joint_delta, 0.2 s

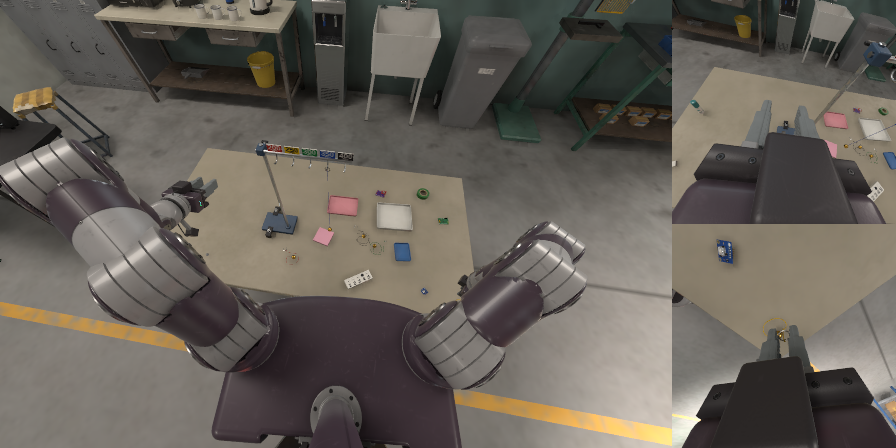R joints 50 66 40 71 0 -5 -104, 298 -468 853, 8 -10 -99, 81 -57 13, 17. L joints 51 20 40 100 -66 -57 19, 472 428 1219, 91 -9 -40, -10 -100 0, 36. Torso joints 933. Base. Camera 10 4 1793, 51 3 -86, 6 -100 0

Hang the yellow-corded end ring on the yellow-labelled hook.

R519394532584526454490494 B500500500
